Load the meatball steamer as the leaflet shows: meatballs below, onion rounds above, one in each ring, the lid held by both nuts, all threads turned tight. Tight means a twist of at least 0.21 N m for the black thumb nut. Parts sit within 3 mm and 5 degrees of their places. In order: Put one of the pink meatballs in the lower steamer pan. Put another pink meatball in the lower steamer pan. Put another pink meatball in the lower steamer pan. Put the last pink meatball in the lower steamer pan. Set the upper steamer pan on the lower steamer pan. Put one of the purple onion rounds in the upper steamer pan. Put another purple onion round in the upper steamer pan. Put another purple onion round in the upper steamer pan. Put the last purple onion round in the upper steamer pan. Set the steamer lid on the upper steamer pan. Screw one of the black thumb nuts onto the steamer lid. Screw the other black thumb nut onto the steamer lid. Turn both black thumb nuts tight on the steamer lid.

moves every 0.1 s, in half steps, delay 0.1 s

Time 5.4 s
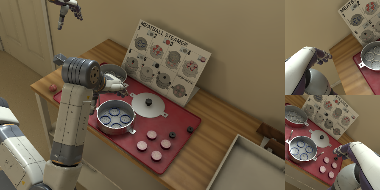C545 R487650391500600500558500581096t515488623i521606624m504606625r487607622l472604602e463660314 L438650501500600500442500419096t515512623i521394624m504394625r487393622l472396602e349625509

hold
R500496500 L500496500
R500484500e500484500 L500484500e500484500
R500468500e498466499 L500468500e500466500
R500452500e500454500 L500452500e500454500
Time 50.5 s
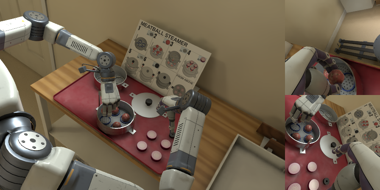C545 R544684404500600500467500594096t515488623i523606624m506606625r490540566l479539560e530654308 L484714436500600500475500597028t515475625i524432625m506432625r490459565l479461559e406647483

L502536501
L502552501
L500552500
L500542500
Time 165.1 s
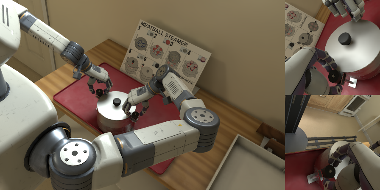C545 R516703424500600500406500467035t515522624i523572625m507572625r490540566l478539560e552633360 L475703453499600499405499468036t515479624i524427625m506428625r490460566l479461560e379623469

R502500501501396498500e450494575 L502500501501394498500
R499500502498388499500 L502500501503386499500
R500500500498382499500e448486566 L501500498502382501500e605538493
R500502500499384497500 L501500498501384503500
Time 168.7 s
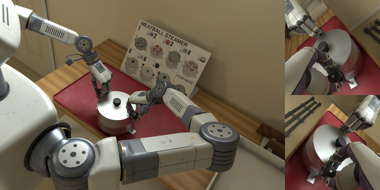C545 R516703424500600500426500567022t515528624i523565626m506564625r490543556l478542551e561622338 L476704453500600500425500567022t516472624i524436625m506435625r490457556l478458551e385629469

R499500502500556500500t503512497i499493498m500498499 L501500498500558500500
R498502499500552500500t503513497i499492498e491448513 L502500496500554500500
R498502499500548500500t504515496i499492497m500497499e498484499 L502500496500550500500
R497500501500548500500t504517495i499491497m500496499e506526488 L500500496499548502500
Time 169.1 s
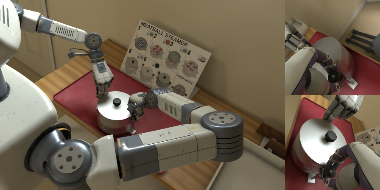C545 R516703424500600500460500591022t514528624i524564626m506564625r490543556l478542551e560614339 L476704453501600499459501591022t516473624i524437625m506436625r490457556l478458551e393632469

R497500501500548500500e510556480 L500500496501548503500
R499500502500550500500t506517495e510568480 L500500496502552501500
R499502502500568500500 L500500496500568500500t498483495
R499500502501586498500 L499500497500586500500
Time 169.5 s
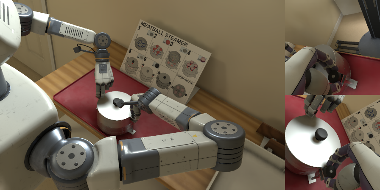C545 R516703423499600499489501599021t513528624i524564625m506564625r490543556l478542551e561626335 L476704453501600500489500599022t516473624i524437625m506436625r490457556l478458551e402633467

R499500502501602498500e487546547 L500500496502602501500e590500479
R501500503501612498500 L500500496502612501500
R500500504501620498500 L500500496501618503500e587488471
R498500504498620499500 L499500497501618503500
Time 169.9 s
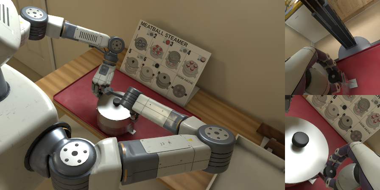C545 R516703423499600500557500582021t513528624i524564625m506564625r490543556l478542551e558635347 L476704453501600499557500582022t516473624i524437625m506436625r490457556l478458551e419632462

R498500504498590499500e459530580 L501500498501592503500
R498500504499544497500 L501500498501546503500
R499500502499514497500 L501498498502514501500
Rt507517495
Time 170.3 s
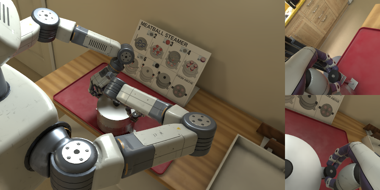C545 R516703424500600501590500543021t513529624i524565625m506565625r490543556l478542551e553638357 L476704453500600499590501544022t516472624i524436625m506435625r490457556l478458551e424631460

hold
Rt505511497i498493498m500496499 Lt498489497i499506498m500505498
Rt501503500i500498500m500499500 Lt499497499i500502499m500501499
Rt500499500i500501500m500501500 Lt500501500i500499500m500499500
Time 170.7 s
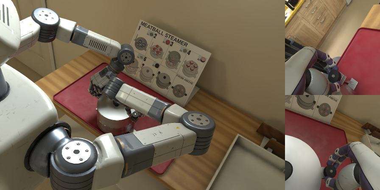C545 R516703424500600501590500543024t513527624i524567626m506566625r490543556l478542551e553638357 L476704453500600499590500543024t517473624i525434625m507433625r490457556l478458551e424631460

R499500502498498499500t500497500i500503500m500503500 Lt500503500i500497500m500497500
R499500502498488499500t500495500i500506500m500506500r500500501 L500500500502488501500t499505500i500494500m500495500
R502502501498448499500t501494500i500506500m500507500r500499502l500499501 L500500500502448501500t499506500i499493500m500494500r500500503l500501501e478506509
R503502499500410500500i500504500r500498506l501498505e538468425 L499500502502408501500t499504500m500496500r500501504l501502505
R504500497500388500500t502498501m500502500r500499504l500498504 L499500502500388500500i499498500r500502507l500502504
